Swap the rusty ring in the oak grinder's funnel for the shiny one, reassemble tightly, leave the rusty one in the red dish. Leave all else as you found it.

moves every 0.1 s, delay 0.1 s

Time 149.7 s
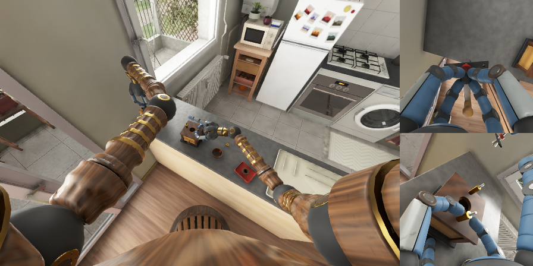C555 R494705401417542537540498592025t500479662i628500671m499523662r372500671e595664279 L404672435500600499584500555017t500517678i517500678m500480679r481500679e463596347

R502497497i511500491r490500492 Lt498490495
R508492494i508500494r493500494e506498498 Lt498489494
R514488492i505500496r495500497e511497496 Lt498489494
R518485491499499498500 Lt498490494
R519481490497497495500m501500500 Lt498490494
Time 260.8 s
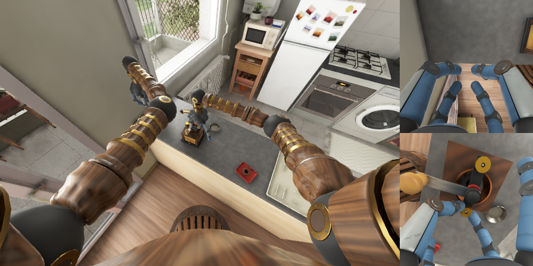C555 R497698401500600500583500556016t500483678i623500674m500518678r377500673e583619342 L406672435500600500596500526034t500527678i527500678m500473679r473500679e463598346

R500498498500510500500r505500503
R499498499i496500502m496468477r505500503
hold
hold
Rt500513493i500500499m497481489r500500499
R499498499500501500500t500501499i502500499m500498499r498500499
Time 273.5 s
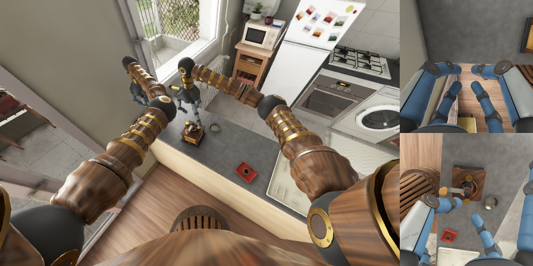C555 R484659406500600499590501543033t500474679i644500660m500527679r354500657e573602353 L406672435500600500596500526034t500527678i527500678m500473679r473500679e463598346

done
